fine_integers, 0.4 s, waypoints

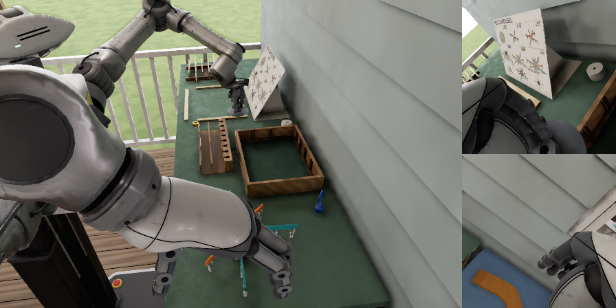R 444 -531 547, 0 0 -100, 100 0 0, 104, tips 9 -10 133, 25 112 135, 7 113 135, -11 113 131. L 569 442 227, 0 0 -100, -39 -92 -1, 21, tips 15 -29 134, 26 -67 136, 7 -66 135, -11 -47 60. Base. Camera 451 -730 852, 6 80 -59, 99 -10 -4
44358,-53096,54652,-22201,-22197,24,10370,876,-995,13308,2490,11223,13492,654,11267,13535,-1139,11306,13135,56919,44229,22691,-30737,6242,-50,2081,1507,-2930,13405,2612,-6667,13554,673,-6596,13539,-1097,-4677,6028,0,0,0

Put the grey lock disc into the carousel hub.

44354,-53147,54650,-22207,-22204,1,10370,877,-993,13308,2491,11221,13493,655,11266,13535,-1140,11305,13136,56948,29618,22623,-30638,6729,21,632,1506,-4335,13023,2431,-5686,13251,657,-6173,13386,-1096,-4685,6030,-6,-10,-1
